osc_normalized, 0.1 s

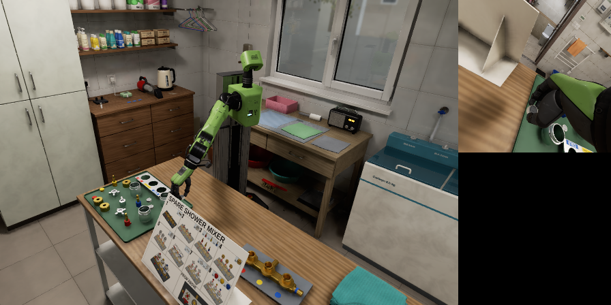R 536 -658 950, 0 0 -100, 16 -99 0, 16, tips 16 30 124, 24 60 125, 6 62 125, -10 43 56. Base. Camera 1592 -1058 1775, -75 46 -47, 50 86 3

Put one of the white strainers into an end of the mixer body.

[0.000, 0.000, 0.000, 0.000, 0.000, 0.000, 0.97, 0.000, 0.000, 0.000, 0.000, 0.000, 0.000, 0.000, 0.000, 0.000, 0.000, 0.000, 0.000, 0.167, 0.001, 0.022]
